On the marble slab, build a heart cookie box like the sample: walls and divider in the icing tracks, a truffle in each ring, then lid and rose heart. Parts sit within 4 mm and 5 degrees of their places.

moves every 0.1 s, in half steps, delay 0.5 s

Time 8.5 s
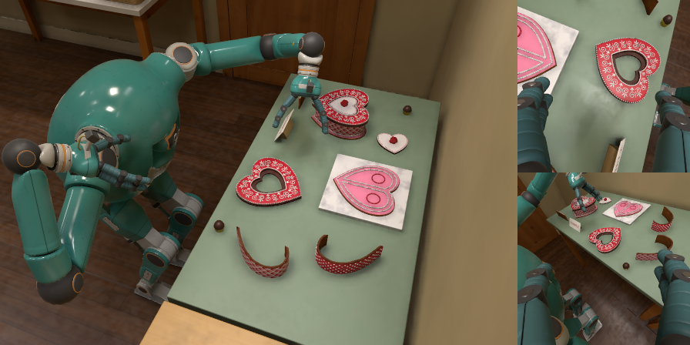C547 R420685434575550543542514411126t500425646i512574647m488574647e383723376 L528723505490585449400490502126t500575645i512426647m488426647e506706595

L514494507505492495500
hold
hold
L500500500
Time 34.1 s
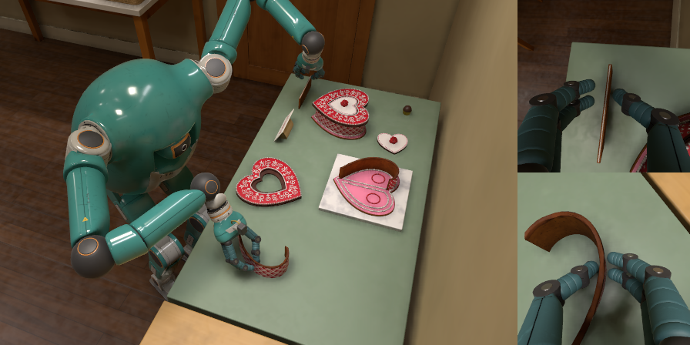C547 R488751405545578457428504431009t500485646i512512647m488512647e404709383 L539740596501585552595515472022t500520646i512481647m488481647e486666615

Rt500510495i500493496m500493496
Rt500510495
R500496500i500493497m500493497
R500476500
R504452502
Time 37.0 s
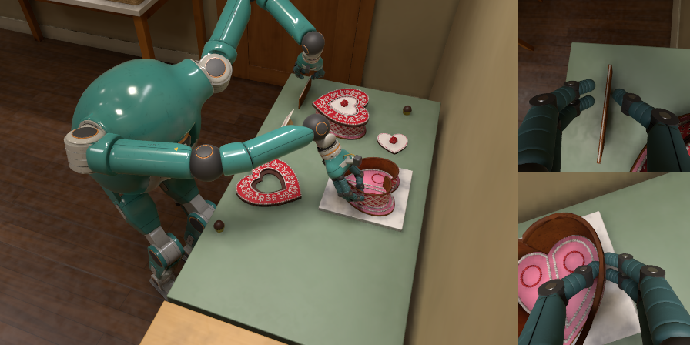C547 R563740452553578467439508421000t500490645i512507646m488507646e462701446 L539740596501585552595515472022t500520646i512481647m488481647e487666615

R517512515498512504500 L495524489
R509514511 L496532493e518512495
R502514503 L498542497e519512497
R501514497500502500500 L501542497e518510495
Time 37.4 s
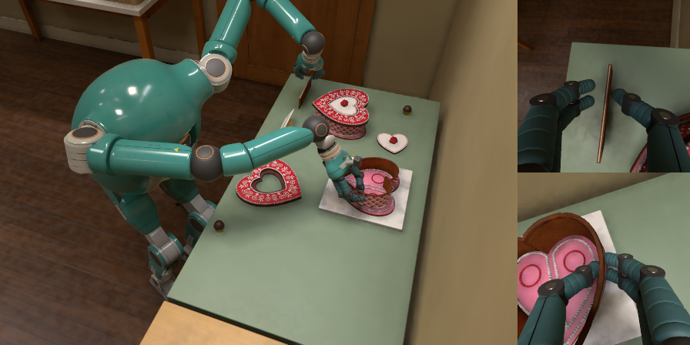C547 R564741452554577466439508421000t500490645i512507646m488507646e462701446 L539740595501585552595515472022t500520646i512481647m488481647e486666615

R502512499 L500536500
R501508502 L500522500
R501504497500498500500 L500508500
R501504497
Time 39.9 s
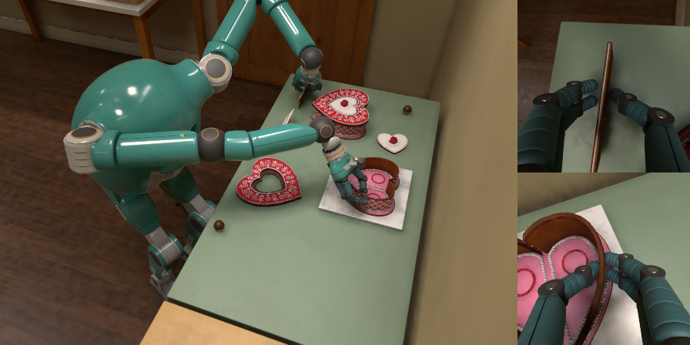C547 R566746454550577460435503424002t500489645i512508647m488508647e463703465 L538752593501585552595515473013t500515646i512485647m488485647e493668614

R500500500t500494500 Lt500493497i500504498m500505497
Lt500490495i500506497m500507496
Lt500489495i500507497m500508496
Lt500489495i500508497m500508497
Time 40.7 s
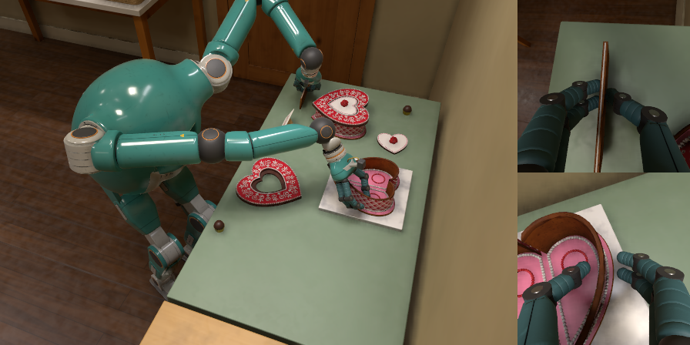C547 R567747453550577461435503424033t500474646i512524647m488525647e463704464 L538752593501585552595515473001t500509646i512490647m488491647e493668614

R477452494499492506500 L502444492
R472454494499492506500 L502444489500504500500e492502505
R458468494498486508500 L505444482502508499500e501506502
R440484491497480514500 L509442473502510499500e509506499
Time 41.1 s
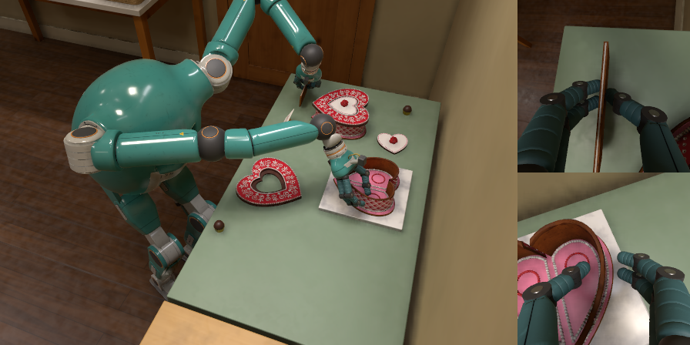C547 R566740454550577461435503424033t500474646i512525647m488525647e463700464 L538746593501585552595515473001t500509646i512491647m488491647e490667614

R426498486498476518500 L512440464500512500500e518508495
R414500484495472522500 L516442444500520500500
R399506484495466525500 L522448424500530500500e550502475
R391510482494464528500e456510409 L529464408500536500500e560496461
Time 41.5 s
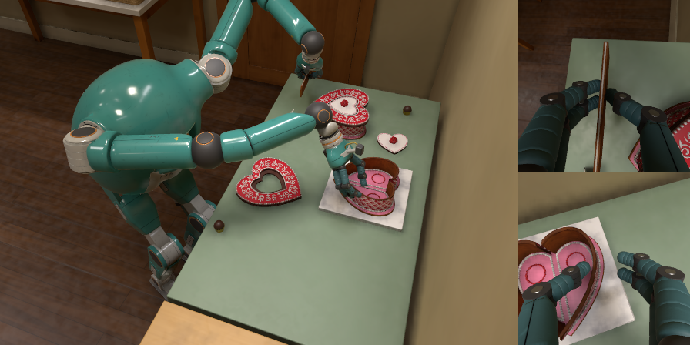C547 R560730453549579463442499419033t500474646i512525647m488525647e462695447 L539734590503585552594515469001t500509646i512491647m488491647e488667615

R388512482494464528500 L530482399500538500500e566502455
R389512483494464528500 L529500398500540500500e574518452
R392510484494464528500 L529508401499538498500e581540452
R420506490495472522500 L523508425499528498500e564544463
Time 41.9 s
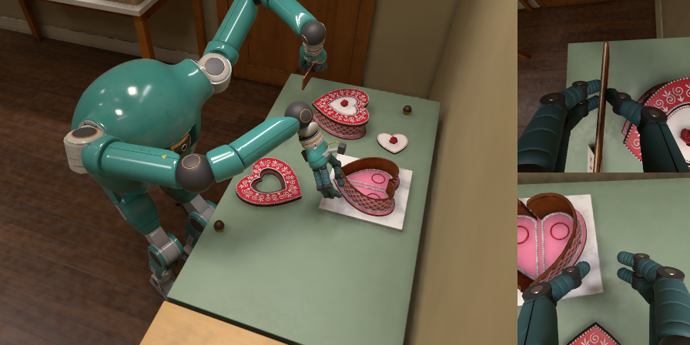C547 R544730450545584469457489410033t500474646i512525647m488525647e457694431 L541723581510585551590515458001t500509646i512491647m488491647e492668614

R456506495499484513500 L513506458499516498500e538532478
R477504498500492507500 L506502480499510498500e520520490
R482502498499494506500 L505500485499506498500e506500491
R482502498499494506500 L505502482500506500500e498484489
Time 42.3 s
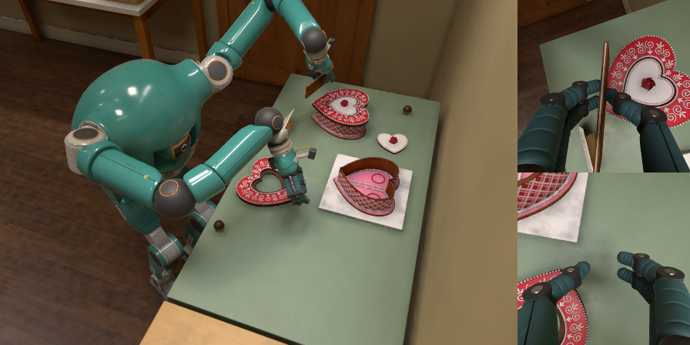C547 R520732447537590475486479403033t500474646i512525647m488525647e447696413 L548720560523586546574515435001t500509646i512491647m488491647e506670605

R482502498499494506500 L505502478500508500500e496474483
R482500498499494506500 L504502476500508500500e494470483
R482502498499494506500 L504502481500508500500e489466483
R482502498500494504500 L505504482498508501500
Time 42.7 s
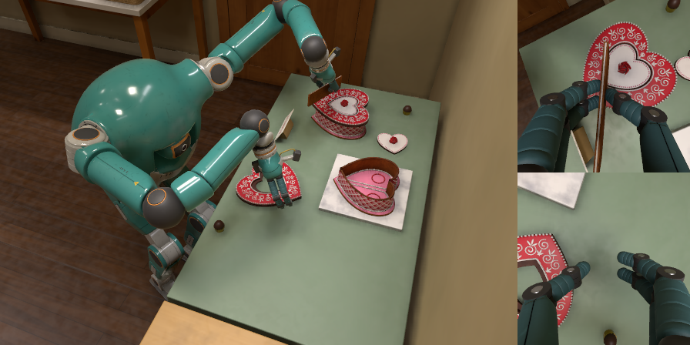C547 R510733445532592478499477403033t500474646i512525647m488525647e442696406 L551721551529586542566514427001t500509646i512491647m488491647e516677599

R482500498500494504500 L505502482498508501500
R482502498499494506500e490488492 L505502482500506500500
R470502493497490507500e482476488 L508504471499510498500
R434504490495478515500 L516510440497522499500
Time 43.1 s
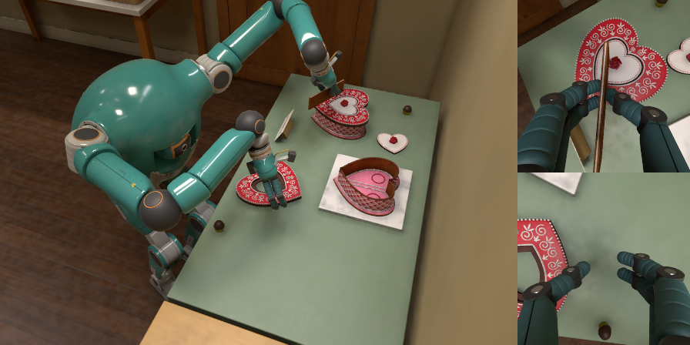C547 R506734445529593478505476403033t500474646i512525647m488525647e440696404 L552722547531586541562514423001t500509646i512491647m488491647e515670595

R403508486495468522500 L525512410498534501500
R391510482495464525500e440462463 L528514396500540500500
R391510482494464528500e441460467 L528516396499542498500e514484426
R393508486494466528500 L529516398497542499500e528510439
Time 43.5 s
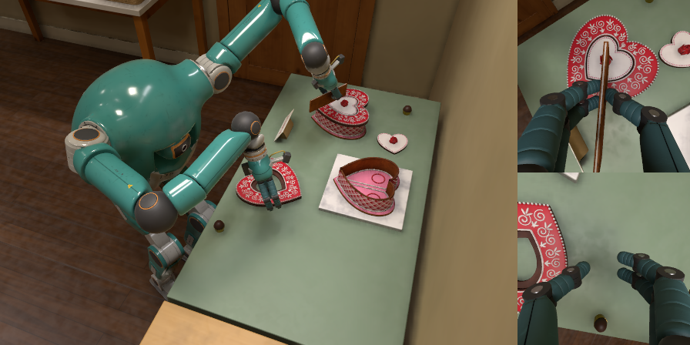C547 R502734444527594479510475404033t500474646i512525647m488525647e438695403 L553723543533586539559514420001t500509646i512491647m488491647e514666592

R407516489495470525500 L532518398497540499500e532524446
R440528491496478517500 L531516397497540499500e530528447
R468534495498488508500 L529514398497540499500e526528448
R487522499 L529514398496540498500e523530447
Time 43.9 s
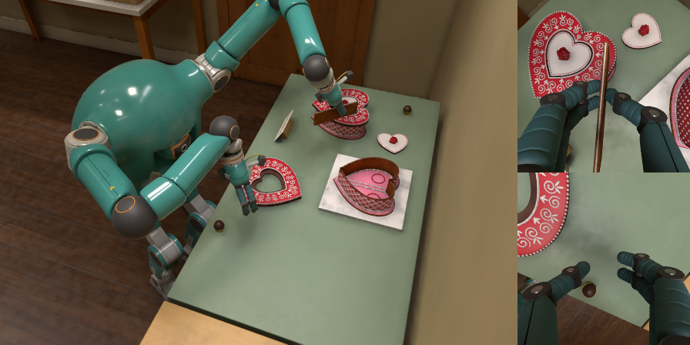C547 R479736441516597480539475411034t500474646i512525647m488525647e425688394 L559726521543586528534513407001t500509646i512491647m488491647e514655574

L530514399496540498500e522534450
L529512408497538499500e515528450
L527510416497534499500e518536458
L520508432497526499500e525554472
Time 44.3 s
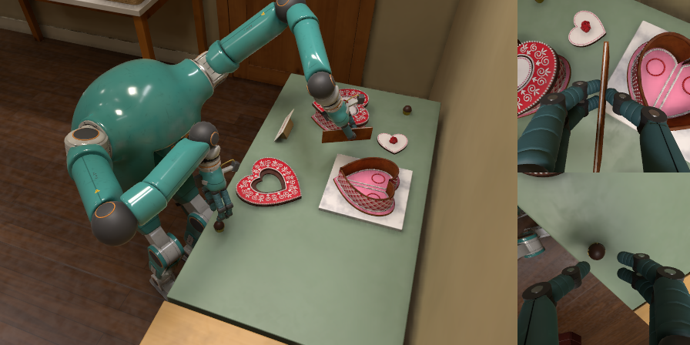C547 R465741439507597479556478420034t500474646i512525647m488525647e419690390 L566729499548586514506512401001t500509646i512491647m488491647e520661561

L515508453497518499500e531570485
L510504475499512498500e523558499
hold
L502496499
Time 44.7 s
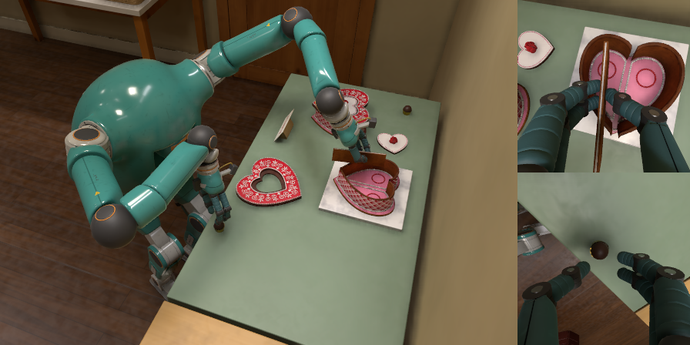C547 R464742439507597479556478420034t500474646i512525647m488525647e419690390 L571732481550586500482511402001t500509646i512491647m488491647e523665552

hold
hold
L504500507
L510500512499498503500
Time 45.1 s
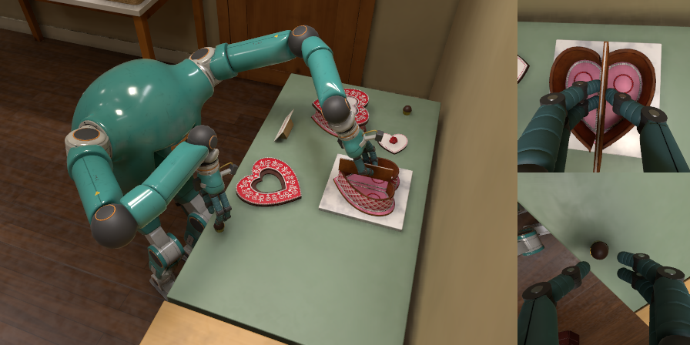C547 R464742439507597479556478420034t500474646i512525647m488525647e419690390 L575733473550586494470510405001t500509646i512491647m488491647e528678548

L510504512
L504510507501500502500
L498518501
L499522498
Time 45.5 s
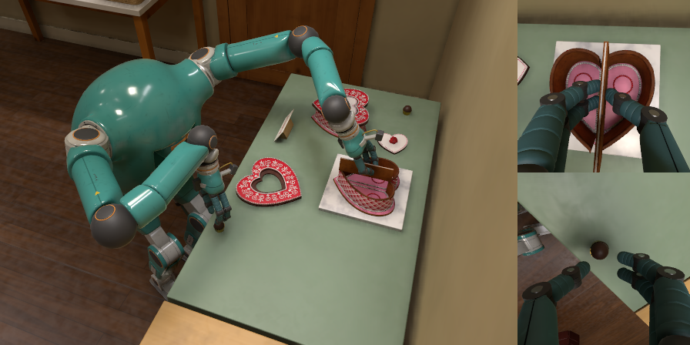C547 R464742439507597479556478420034t500474646i512525647m488525647e419690390 L575733473551586494470510405001t500509646i512491647m488491647e528678548

L500516500
L500506500
hold
hold
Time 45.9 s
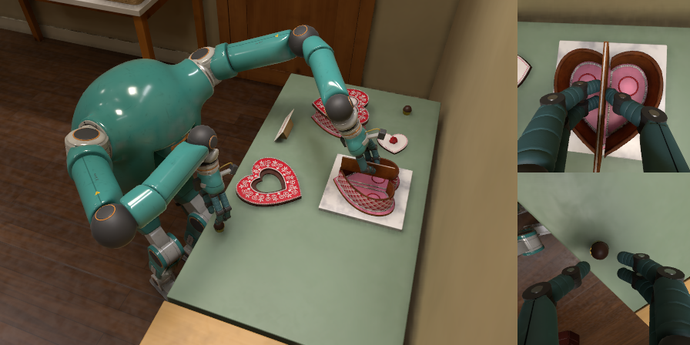C547 R464742439507597479556478420034t500474646i512525647m488525647e419690390 L576734475549587494471510405001t500509646i512491647m488491647e529678549

R503516501t500498500i500502500m500502500 L500516500
R504530500 L500530500
R503540501 L500536500
R501542502 L499532498e505518497
R499538503 L499528498501500502500e508528497
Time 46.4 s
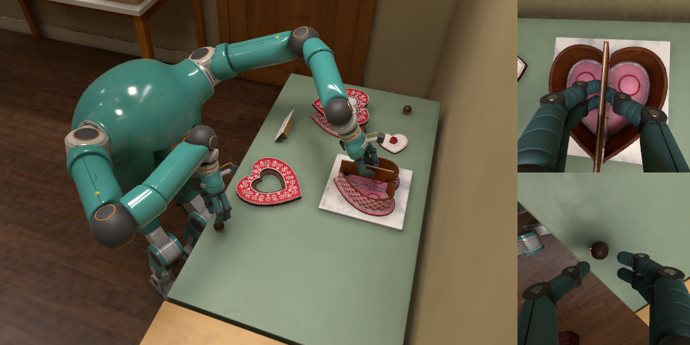C547 R464742439507597479556478420034t500474646i512525647m488525647e419690390 L576737475549587494471510405001t500509646i512491647m488491647e529679549

R500530500 L499522498e507528500
R500518500 L500512500e504516500
Le503510501
hold
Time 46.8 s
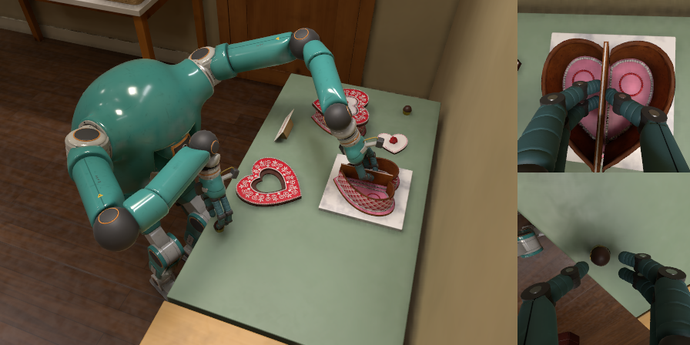C547 R465749439507597478556478420037t500472646i512526647m488527647e420695390 L576743475550587494471510405001t500509646i512491647m488491647e530682549

hold
Rt500503501i500495500m500496500 Lt500492496i500505498m500506497
Rm500495500 Lt500497499i500502499m500502499
Rt500504501i500495500m500495500 Lt500501500i500499500m500499500
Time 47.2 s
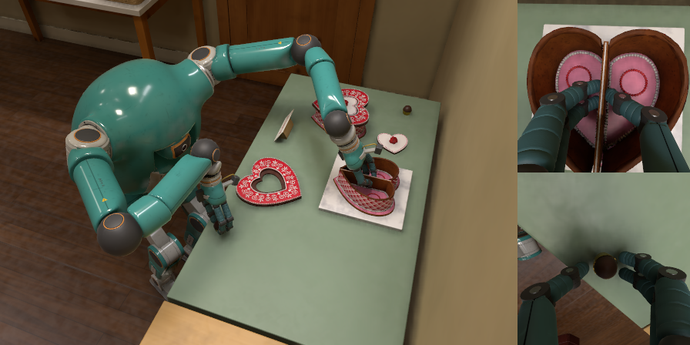C547 R465754439507597478556478420036t500473645i512527647m488527647e420697390 L576747474549587495471511405001t500509646i512491647m488491647e530685548

Rt500505500i500495500m500495500 Lt500502500i500498500m500498500
Rt500505500i500495500m500495500 Lt500503500i500497500m500497500
Rt500501500i500494500m500495500 Lt500504500i500496500m500496500
Rt500503499i500498499m500498499 Lt500510500i500491500m500490500
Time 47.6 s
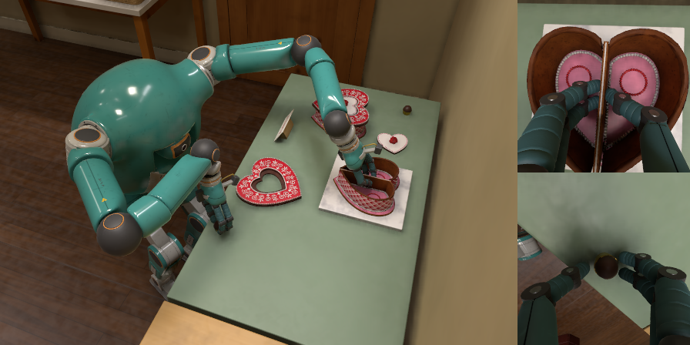C547 R465754440507597479556479420033t500475645i512524647m488525647e420697390 L576747475549587495471511405001t500509646i512491647m488491647e531686549

Rt500505498i500497498m500497498 Li500493500m500492500
Li500495500
Rt500506499i500496499m500496499
hold
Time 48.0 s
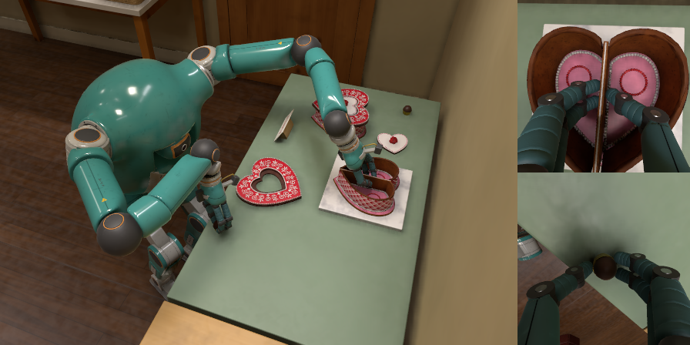C547 R465754440507597479556479420024t500479646i512520647m488520647e420697390 L576747475549587495471511405007t500512646i512488647m488488647e531686549

hold
R501498497 L500496500
R502478496 L500480500
R506452494 L500460500e493472500
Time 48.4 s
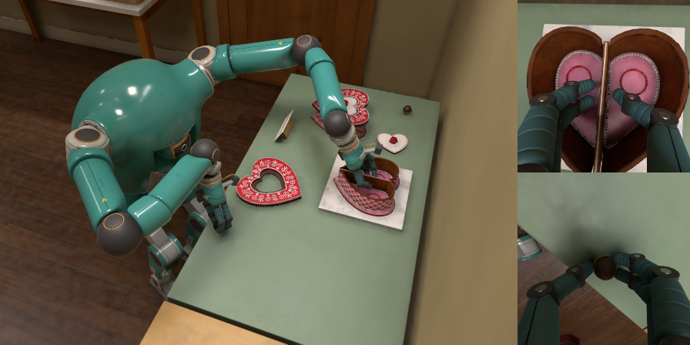C547 R465754439507597479556478420023t500479645i512520646m488520646e420697390 L576747475549587495471511405023t500521646i512481647m488481647e531686549

R514428481 L501436502497506499500
R525414465498498501500 L501420502493516497500
R535412454498496501500e478434502 L499428503487526494500
R537420450498496501500e476434504 L499448503481532493500
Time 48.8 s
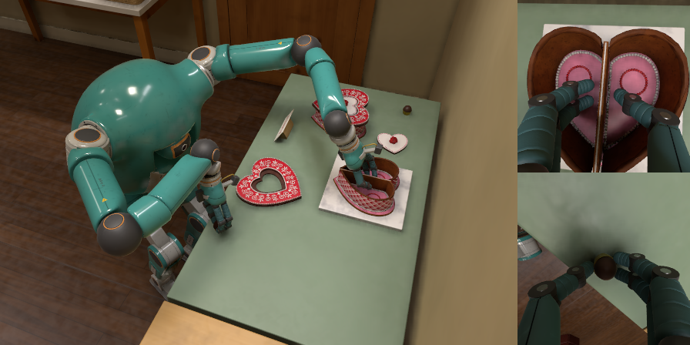C547 R465753439507597478556478420022t500480645i512520647m488520646e420696390 L576746475549587495471511405024t500521646i512480647m488480647e531685549

R531436459500496500500 L500464504482530495500
R522456471 L499478503488522496500
R512478482 L500486500494512499500
hold
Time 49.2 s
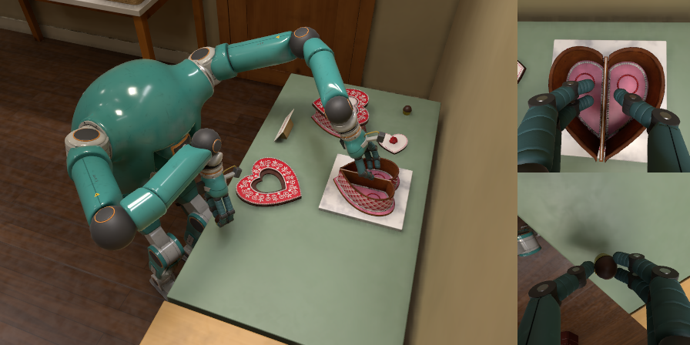C547 R469738434507597478557478421022t500480646i512519647m488520646e417686390 L576732474549586488463508407024t500521646i512480647m488480647e529679555

hold
R500500500
hold
hold
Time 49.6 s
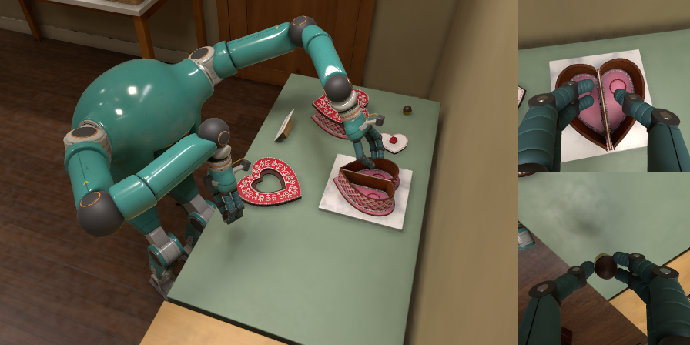C547 R474725427507598479559479422022t500480646i512519647m488520646e415680391 L576725475549582469447500415024t500521646i512480647m488480647e529678564

L500502500
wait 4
L501498502
L503494505501500497500
L507488510
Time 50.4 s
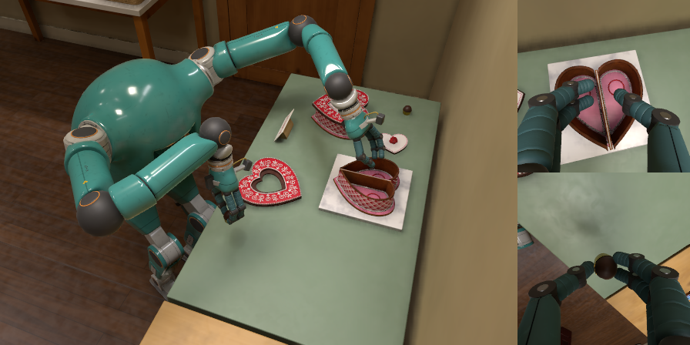C547 R474725426507597479559479422022t500480646i512519647m488520646e415680391 L576725475548582469446500416024t500521646i512480647m488480647e529678564

L511484514501498497500
L515480519502498496500
L517476522501498494500
L519470526501496494500e491482515
L521466529501496494500e489480516
L522462534502496492500e491486520
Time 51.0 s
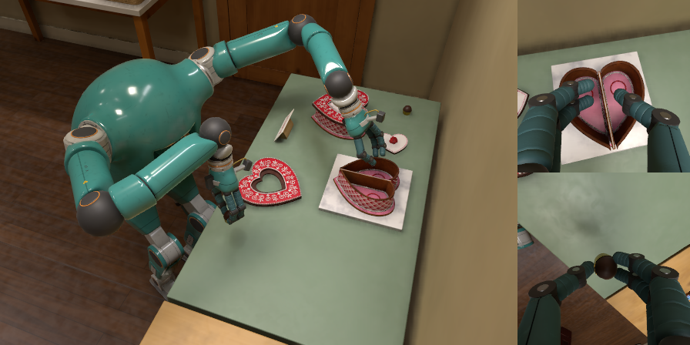C547 R474725426507597479559479422022t500480646i512519647m488520646e415680391 L577723476550581469446501416024t500521646i512480647m488480647e528678565

L524462541503494493500e491486523
L527458545503494493500e487484525
L527456549500494493500e487484528
L524458551501494494500e486488530
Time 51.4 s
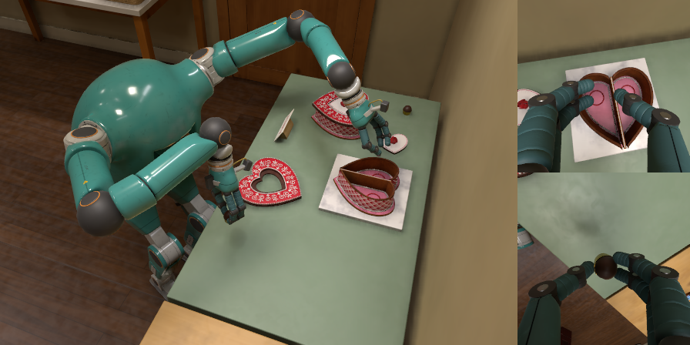C547 R474725426507597479559479422022t500480646i512519647m488520646e415680391 L581718481553580471448503415024t500521646i512480647m488480647e527676568

L524456556501492494500e487490532
L525458560500492496500e486490533
L524460563500492496500e485494536
L523464566499494498500e488502536
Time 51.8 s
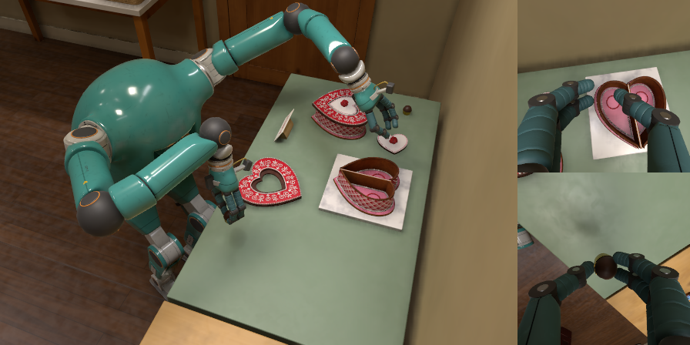C547 R474725426507597479559479422022t500480646i512519647m488520646e415681391 L587708492558577475452507413024t500521646i512480647m488480647e524672574

L522466567497494499500e488504536
L519472566497494499500e488506536
L515478564497494502500e490512535
L514484562495496503500e491516534
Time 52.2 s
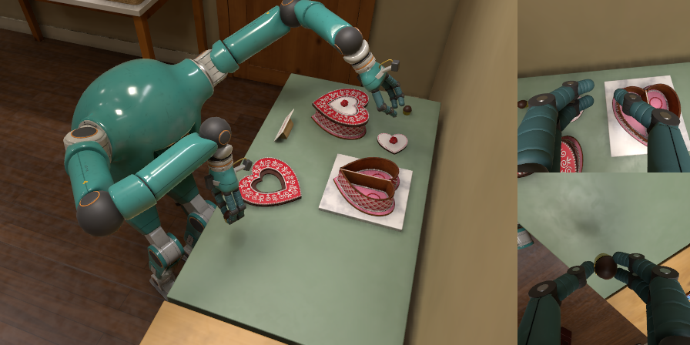C547 R474725426507597479559479422022t500480646i512519647m488520646e415680391 L591700503562575477456508410024t500521646i512480647m488480647e522670580

L512492559495498503500e493520533
L510498553494498506500e495522529
L510506548494500506500e501524523
L510514541495502508500
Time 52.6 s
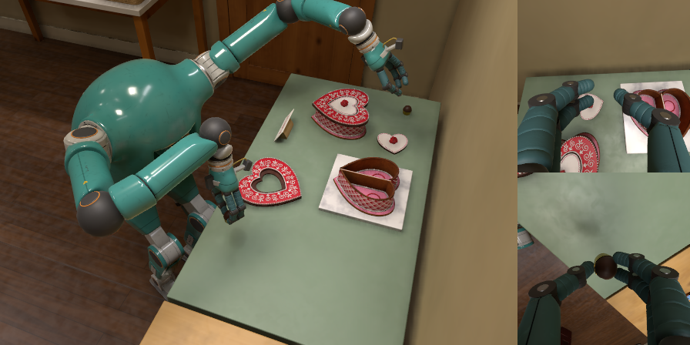C547 R474725426507597479559479422022t500480646i512519647m488520646e415680391 L595693518562575478460506408024t500521646i512480647m488480647e519672589

L510522534495504508500
L512530530497504509500
L512536523499506510500e510538508
L513544516502506511500e516540499
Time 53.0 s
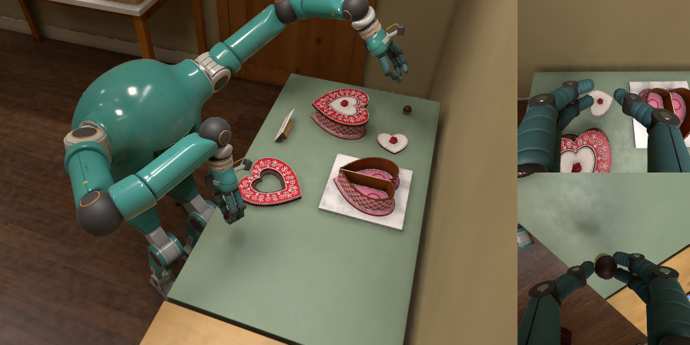C547 R474725426508597479559479422022t500480646i512519647m488520646e415680391 L598693530559576475461500408024t500521646i512480647m488480647e518677596

L513552506504510509500e522540490
L513558499507510510500e522538486
L511554491508512509500e521536484
L507552481508514509500
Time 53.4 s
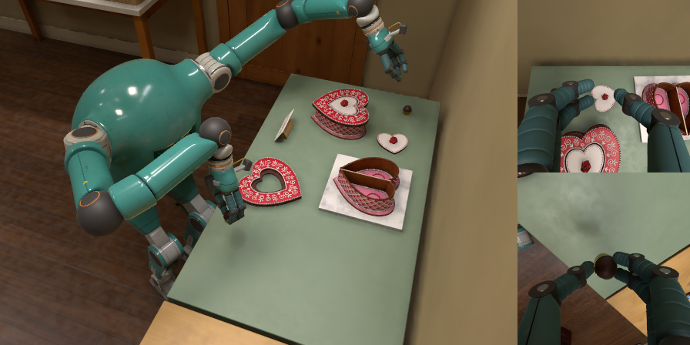C547 R474725426507597479559479422022t500480646i512519647m488520646e415680391 L600700536553580471458495409024t500521646i512480647m488480647e519684599

L505550471508516509500
L502548463510518508500e523524469
L501540457510518505500e524516463
Re500502500 L496532453512520504500e523512461
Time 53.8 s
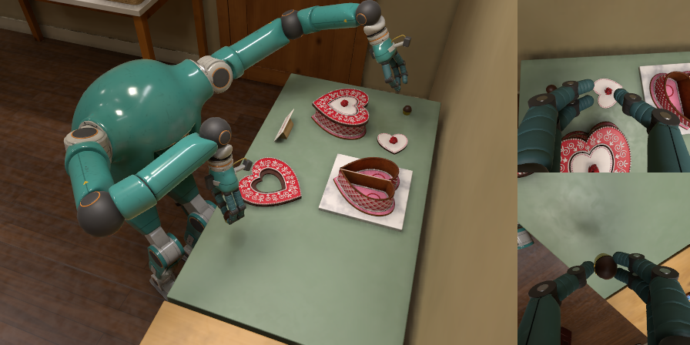C547 R474725426507597479559479422022t500480646i512519647m488520646e415680391 L602711535544585470451495413024t500521646i512480647m488480647e524693596

L494528449512520504500e521510458
Re500500500 L494520449511520502500e521504458
Re500500500 L492516448513520501500e518500458
Re500500500 L491510449513520499500e516496459
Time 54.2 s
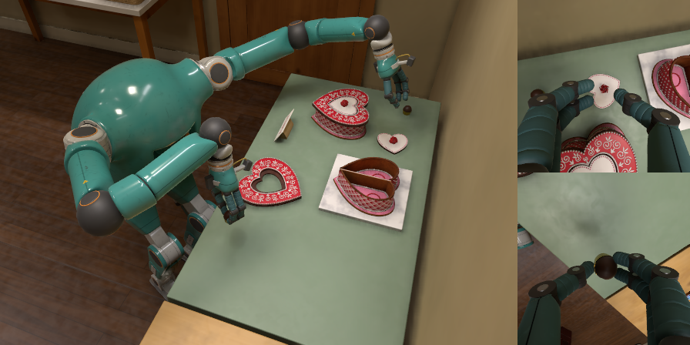C547 R474725426507597479559479422022t500480646i512519647m488520646e415680391 L602721527535589471440498420024t500521646i512480647m488480647e529698590

L492504451513520499500e516494459
L491500453513518499500e514490460
L491498456512518497500e512488464
Re500502500 L491494460511516495500e507486467
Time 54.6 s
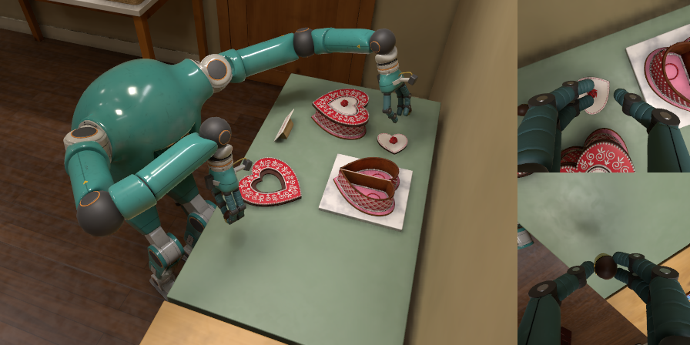C547 R474725426507597479559479422022t500480646i512519647m488520646e415680391 L600726517530592474429503429024t500521646i512480647m488480647e533699583

L491492463509514496500e507488467
L491490468509514496500e505486471
L492488472509512496500e503484475
L494488475509510496500e503486475
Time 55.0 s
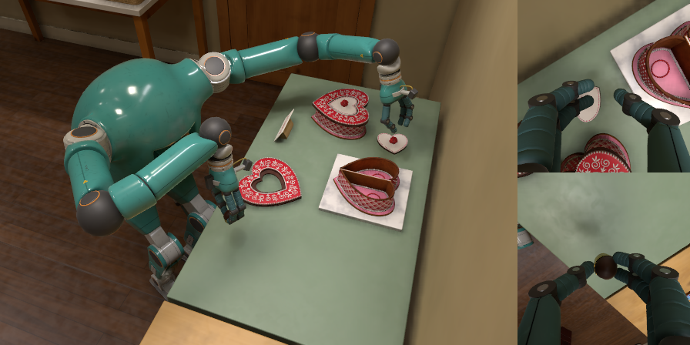C547 R474725426507597479559479422022t500480646i512519647m488520646e415680391 L598726507527594479420510441024t500521646i512480647m488480647e536698574

L494490480509510496500e502486477
L495488482507508496500e501486483
L496492486505506497500e502490484
L498494489503504498500e501494490
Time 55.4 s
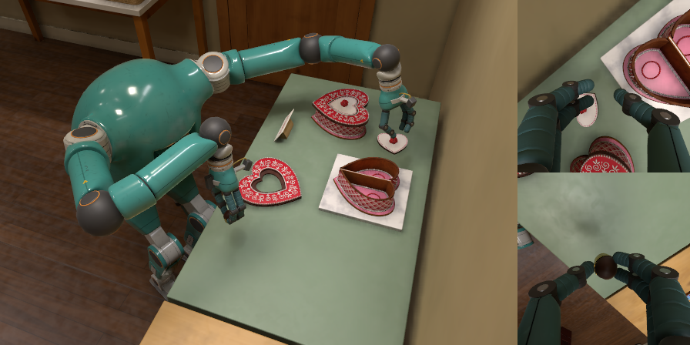C547 R474725426508597479559479422022t500480646i512519647m488520646e414680391 L596724499528594483414517452024t500521646i512480647m488480647e537695567

L498496494502502499500e500494496
hold
hold
L500498500
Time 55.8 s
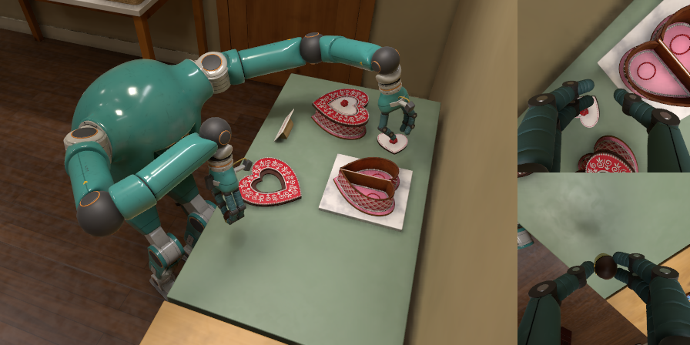C547 R474725426507597479559479422022t500480646i512519647m488520646e415680391 L595722495530594487412522458024t500521646i512480647m488480647e538692562

hold
hold
B501500501
B506501511
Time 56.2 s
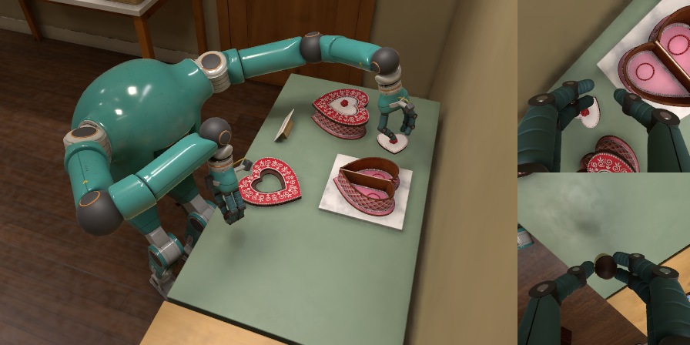C547 R474725426507597479559479422022t500480646i512519647m488520646e414680391 L595721494531594488411524460024t500521646i512480647m488480647e538691561

B514503527
B523505544
B529506557
B533507565
B534508567
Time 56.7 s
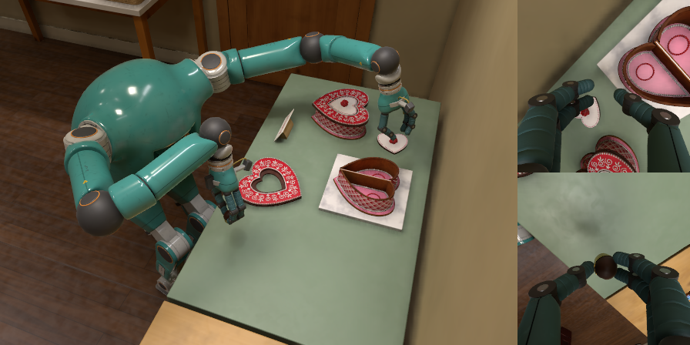C547 R475725426508597479559479422022t500480646i512519647m488520646e417680390 L595721494531594488412524460024t500521646i512480647m488480647e538691561

B533507563
B528506554
B520504540
R496498501 L496496499502500499500 B511502523
